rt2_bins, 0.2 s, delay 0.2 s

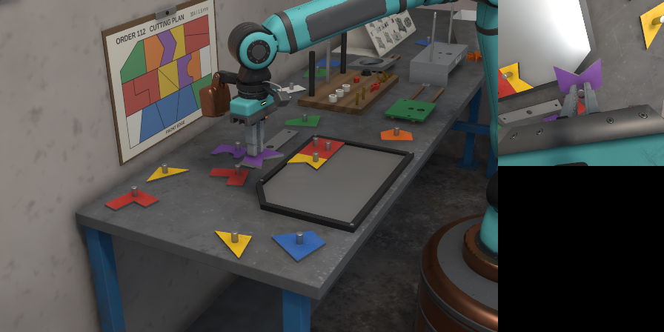R 634 434 893, 0 1 -100, 25 97 1, 13. Base. Camera 187 1612 1465, 33 -84 -44, -94 -35 -4

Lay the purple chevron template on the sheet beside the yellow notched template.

0 117 104 126 129 128 66 255 128 128 128
